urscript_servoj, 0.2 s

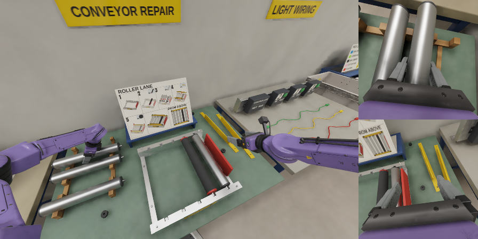R joints 168 45 -7 133 10 14 108, 515 -274 217, 72 26 -64, 34 -94 0, 94. L joints 99 62 50 82 40 102 107, 465 555 47, -24 54 -81, 92 40 0, 54. Torso joints 763. Base. Camera 135 6 684, 72 3 -69, 4 -100 0
servoj([2.9311, 0.7800, -0.1201, 2.3213, 0.1815, 0.2378, 1.8831]) # right
rq_move(0) # right
servoj([1.7289, 1.0878, 0.8755, 1.4375, 0.7063, 1.7837, 1.8598]) # left
rq_move(108) # left
set_torso([0.763])
set_base([0.000, 0.000, 0.0000])

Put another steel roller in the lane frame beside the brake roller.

servoj([2.9348, 0.7842, -0.1253, 2.3225, 0.1785, 0.2373, 1.8815]) # right
servoj([1.9065, 1.1628, 0.8213, 1.6617, 0.6029, 1.9202, 1.8061]) # left
rq_move(165) # left
set_base([0.000, 0.000, 0.0001])
